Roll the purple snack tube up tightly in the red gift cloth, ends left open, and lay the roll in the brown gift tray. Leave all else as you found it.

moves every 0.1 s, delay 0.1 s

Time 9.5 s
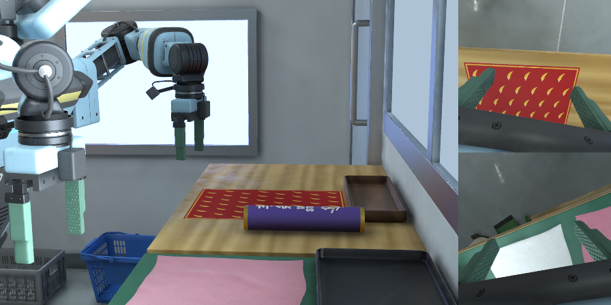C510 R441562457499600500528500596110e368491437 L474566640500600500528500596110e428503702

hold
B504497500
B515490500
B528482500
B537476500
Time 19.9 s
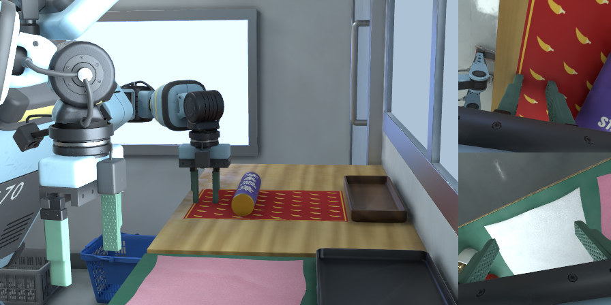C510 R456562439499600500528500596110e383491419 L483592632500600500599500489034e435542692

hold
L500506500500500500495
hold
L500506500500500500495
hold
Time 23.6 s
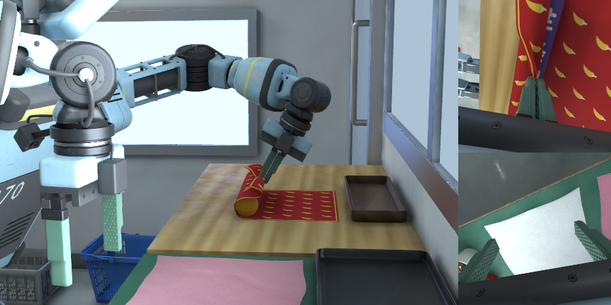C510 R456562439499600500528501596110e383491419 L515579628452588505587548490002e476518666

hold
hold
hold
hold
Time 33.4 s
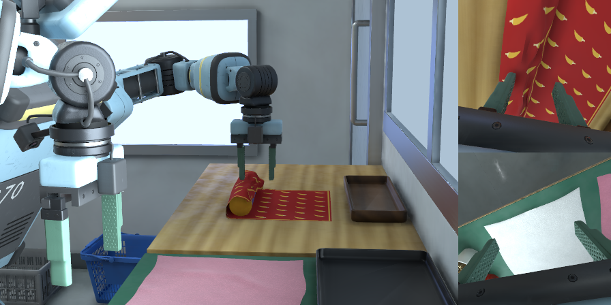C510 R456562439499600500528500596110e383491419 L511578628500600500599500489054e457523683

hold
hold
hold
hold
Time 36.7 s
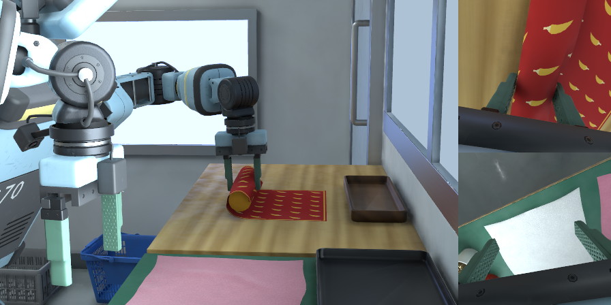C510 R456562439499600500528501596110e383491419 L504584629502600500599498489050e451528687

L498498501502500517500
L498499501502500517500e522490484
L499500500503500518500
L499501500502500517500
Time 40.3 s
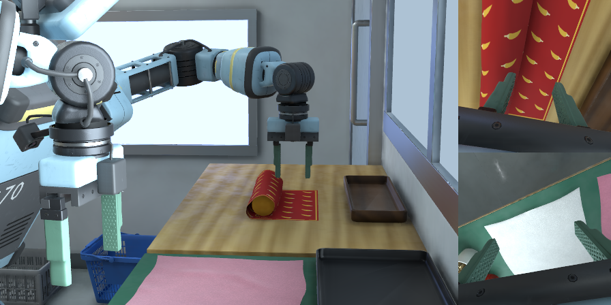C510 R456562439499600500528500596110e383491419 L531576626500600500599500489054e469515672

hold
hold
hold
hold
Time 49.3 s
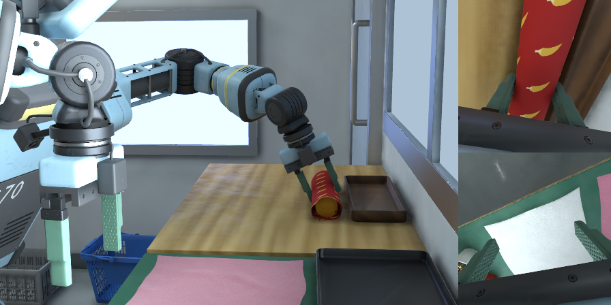C510 R456562439499600500528500596110e383491419 L550587624541591496591459490051e469520674

L500481500
L504470500
L510466501499500499500
L522474503499500497500
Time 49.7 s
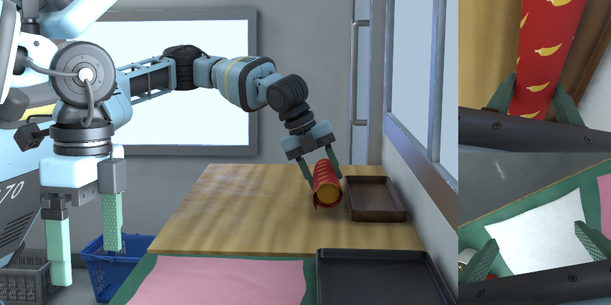C510 R456562439499600500528500596110e383491419 L551578624541591496590459490051e468518674

L535488505500500496500
L542498506500500495500
L543504506500500494500
L535509505500499495500
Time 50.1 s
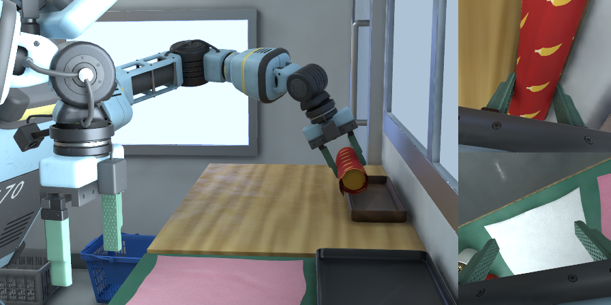C510 R456562439499600500528500596110e383491419 L567573626546588495588453490051e473515669

L525516504
L515516503
L506508501
hold
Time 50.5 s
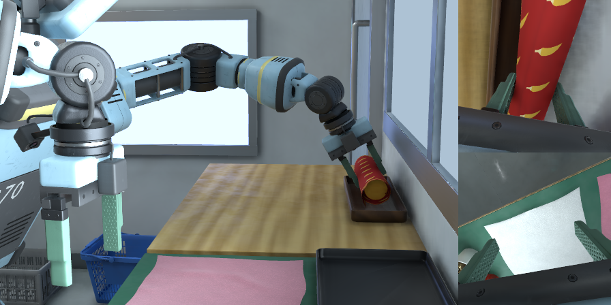C510 R456562439499600500528501596110e383491419 L576579628549587495586451491051e479517662

hold
L499500500
hold
hold
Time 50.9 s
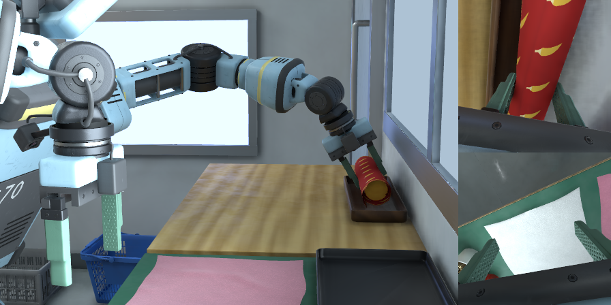C510 R456562439499600500528500596110e383491419 L576579628549587495586450491051e479517662

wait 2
L502507500
L503514500
L501514500
L498510500
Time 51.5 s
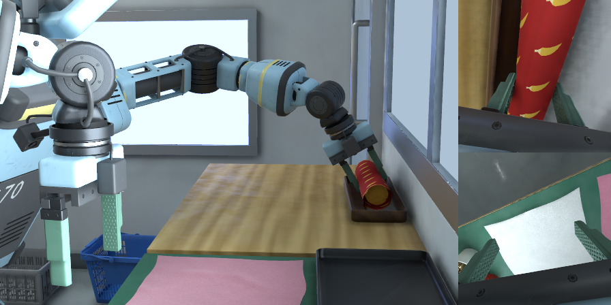C510 R456562439499600500528500596110e383491419 L577582628549587495586451491051e480518661

hold
L499501500
hold
hold
hold
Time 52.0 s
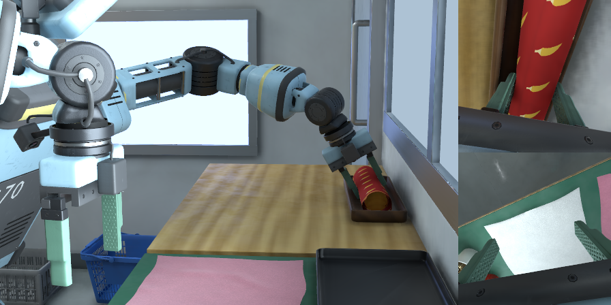C510 R456562439499600500528500596110e383491419 L576585628549587495586450491051e480519661

hold
L500500500500500500510
hold
hold
hold
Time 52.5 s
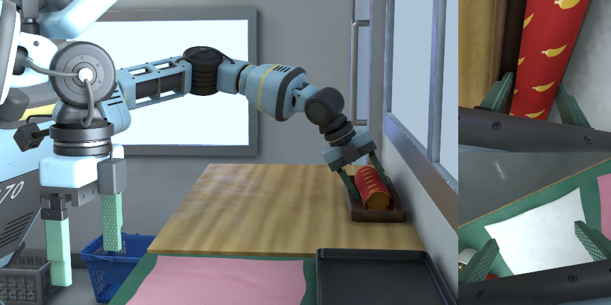C510 R456562439499600500528500596110e383491419 L576585628549587495586450491061e480519661

L497495500
L492486501
L487478502e487496514
L483474503
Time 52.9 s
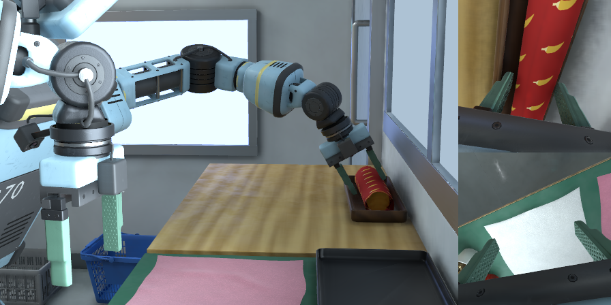C510 R456562439499600500528500596110e383491419 L574581628549587495586450491061e479518663

L477473503
L471473503
L464474504
L461475504499500500500
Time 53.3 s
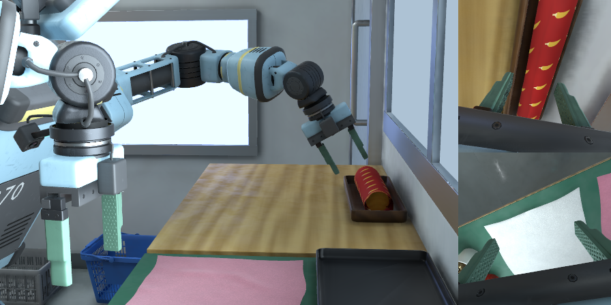C510 R456562439499600500528500596110e383491419 L563569630550587495586450491061e471516671

L463478504
L470482503
L481489502
L492495501
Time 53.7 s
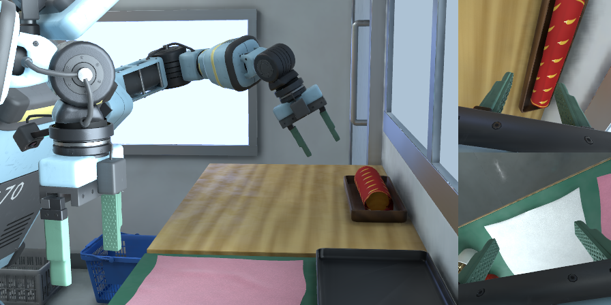C510 R456562439499600500528500596110e383491419 L548560631550586495586450491061e460518680

hold
hold
hold
hold
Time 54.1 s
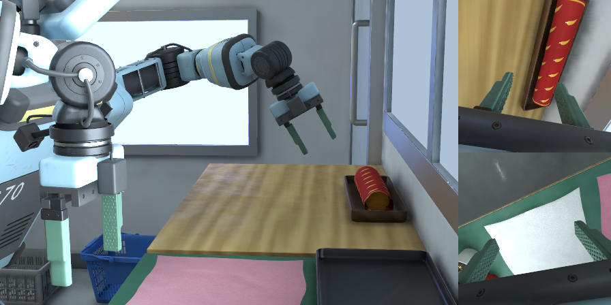C510 R456562439499600500528500596110e383491419 L547559631550587495586450491061e459519681

hold
hold
hold
hold
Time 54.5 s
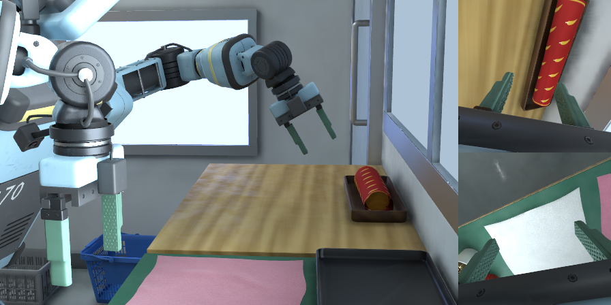C510 R456562439499600500528500596110e383491419 L547559631550587495586450491061e459519681

hold
hold
hold
hold
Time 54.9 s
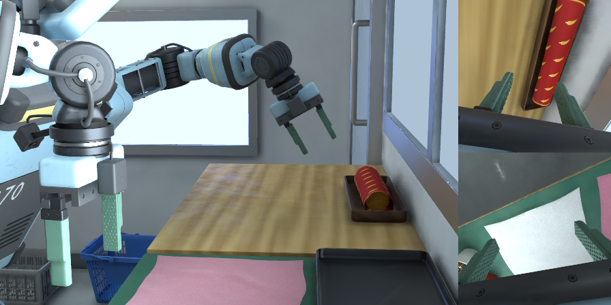C510 R456562439499600500528500596110e383491419 L547559631550587495586450491061e459519681

done
